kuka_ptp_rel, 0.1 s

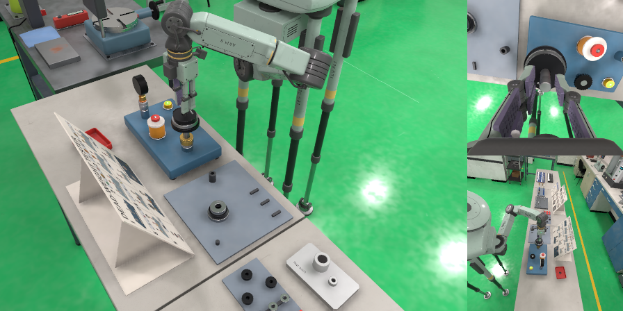R joints -70 114 58 112 54 107 130, 586 35 223, 0 0 -100, -6 -100 0, 28. Torso joints 617. Base. Camera 1191 740 908, -55 -46 -70, -66 75 2

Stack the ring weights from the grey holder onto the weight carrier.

PTP_REL {A1 0.28, A2 0.50, A3 -0.53, A4 -1.18, A5 -0.46, A6 0.82, A7 0.24}
GRIP(68.4)
